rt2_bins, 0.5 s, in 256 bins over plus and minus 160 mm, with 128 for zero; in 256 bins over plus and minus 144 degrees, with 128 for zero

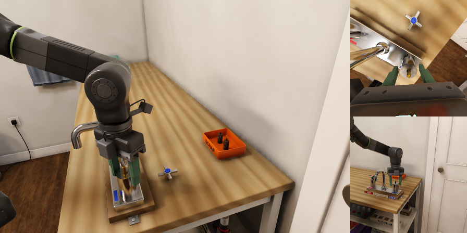R 303 -503 913, 0 0 -100, -6 -100 0, 56. Camera 23 -834 1262, 76 49 -44, 52 -85 -5

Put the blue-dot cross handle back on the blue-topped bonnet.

0 133 126 172 128 128 128 139
